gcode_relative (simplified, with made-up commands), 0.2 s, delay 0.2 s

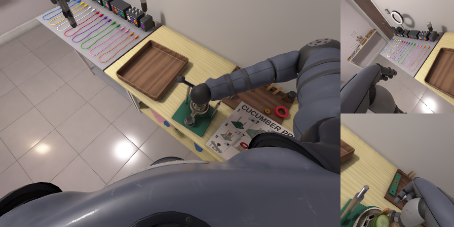R 434 -261 166, 11 -13 -99, 63 -76 17, 7, tips 14 31 124, 15 63 125, 6 43 73, -10 40 65, -21 39 60. L 560 170 524, 1 0 -100, -97 -26 0, 96, tips 15 12 123, 21 -106 124, 4 -106 125, -13 -107 122, -28 -104 102. Base. Head -12 66. Camera 108 -12 753, 40 -8 -91, -21 -98 0

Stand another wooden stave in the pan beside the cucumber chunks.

T1 G91 G1 X12.5 Y-37.1 Z-3.6 A-0.9 B-0.6 C-0.1 S6.8
